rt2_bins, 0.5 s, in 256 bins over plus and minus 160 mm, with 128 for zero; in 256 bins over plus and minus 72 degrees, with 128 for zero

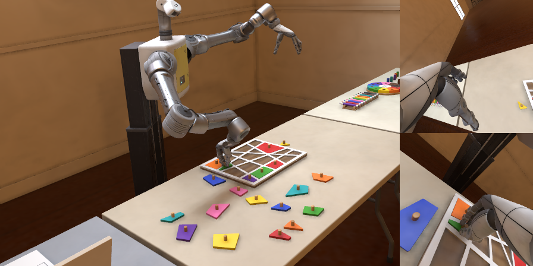R 366 -218 43, 5 8 -100, -78 62 1, 6, tips 17 39 134, 26 60 135, 7 62 135, -11 44 66. L 625 264 477, 0 0 -100, -100 0 0, 104, tips 9 10 133, 25 -112 135, 7 -113 135, -11 -113 131. Base. Camera 740 -1995 892, -25 90 -35, 97 24 -7

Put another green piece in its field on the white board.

0 130 131 124 121 133 128 251 128 128 128 128 128 128 128 128 128 128 128 128 128 128 128 128 128 128 0 128 128 128 128 128 128 128 128 128 128 128 128 128 128 128
